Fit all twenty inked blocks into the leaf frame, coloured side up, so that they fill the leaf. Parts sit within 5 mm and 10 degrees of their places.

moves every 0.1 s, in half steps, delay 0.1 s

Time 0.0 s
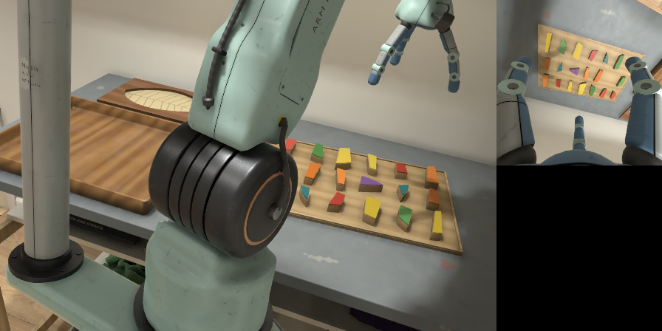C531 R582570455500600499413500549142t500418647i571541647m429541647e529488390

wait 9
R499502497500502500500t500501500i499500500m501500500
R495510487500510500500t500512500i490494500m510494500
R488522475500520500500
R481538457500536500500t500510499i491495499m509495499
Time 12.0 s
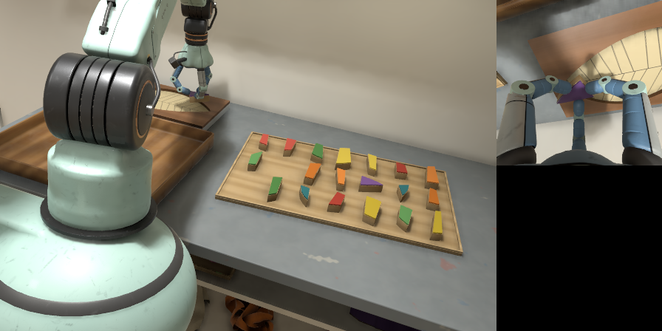C531 R478636559501600499454502589025t500479632i517509632m482510632e470532484

R502508501
Ri499499500
hold
hold
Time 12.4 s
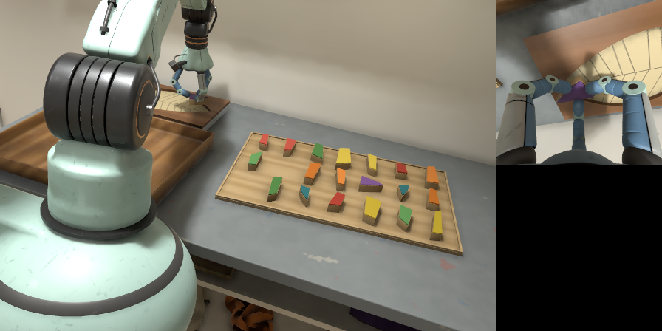C531 R478637560500600499454501589025t500479633i517509632m482509632e471532484

R504504501503498502500
R507508500505496506500
R507514500504496505500
R503518499
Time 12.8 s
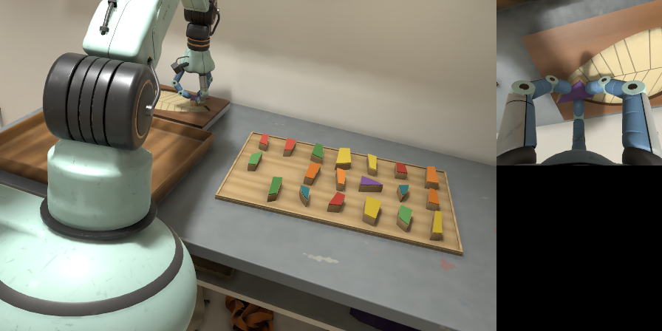C531 R479638560498600501452498588025t500479633i517509632m482509632e472532484

R500522500
R499524502
R500520500
R500514500
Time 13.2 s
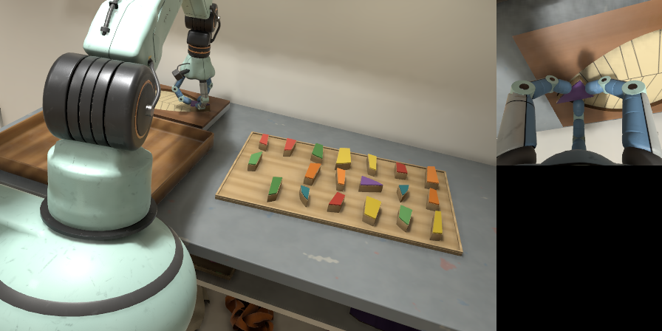C531 R479643560498600501452498588025t500479633i517509632m482509632e472535485

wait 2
Rt500504497m505497497
Ri498499499m505496497
Rt500503498i499499499m504497497
Rt500501500i499500500m501499500
Rt500499500i501501500m499501500
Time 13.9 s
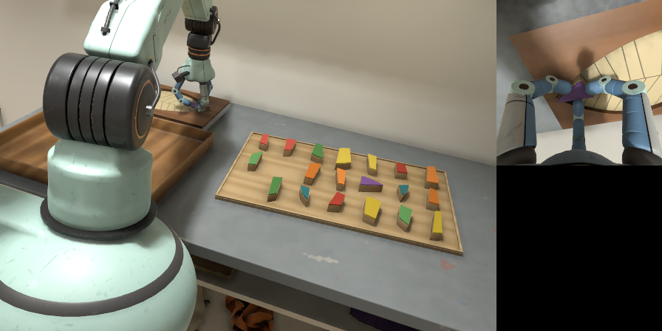C531 R479644560498600502452497588025t500478632i517509632m481509633e472535485

Rt500496500i503502500m497502500
Ri504502500m496502500
hold
Ri503502501m499501500
Rm500501500
hold
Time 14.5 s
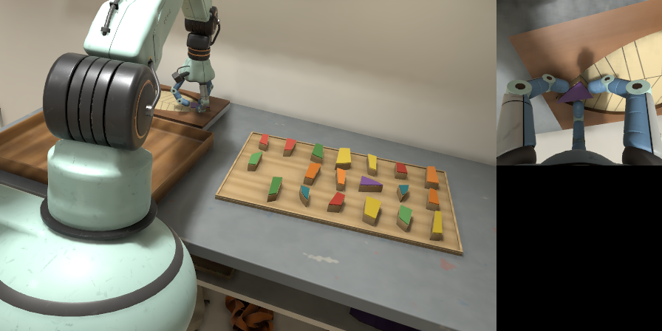C531 R479644560498600502452498588034t500474632i521512632m478512633e472535486

hold
R500486500t500495500i505503500m495503500
R502472497t500493501i507504501m494504501
R516462487
R534462475500502500500
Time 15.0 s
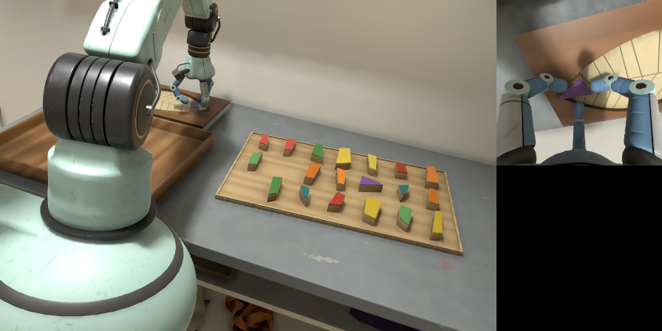C531 R480640559498600502452497588044t500469633i526515633m474515633e473531484

R556470458500504500500i501501500
R574480446497504501500
R587490438497506501500
R596498432498506499500
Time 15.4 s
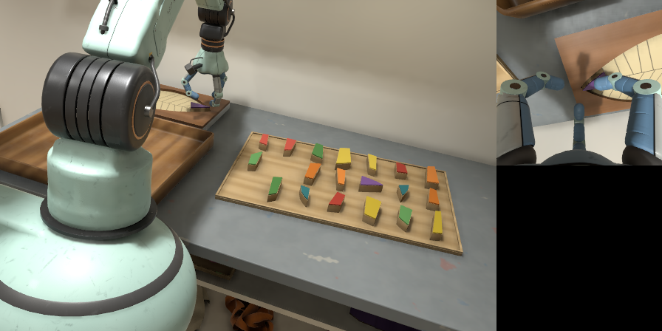C531 R493634550497600501454498589048t500468633i528516633m472516633e480522477

R597500431498506499500
R596500432498506499500
R596500432498506499500
R597500431498506499500
